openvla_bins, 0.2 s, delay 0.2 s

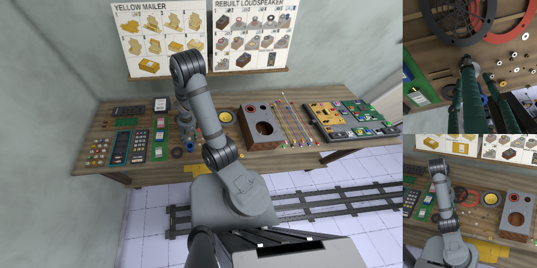R -79 23 870, 1 53 85, 81 -50 30, 71. Base. Camera 1613, 0 -53 -85

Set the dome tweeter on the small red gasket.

128 128 128 128 128 128 109 128 128 128
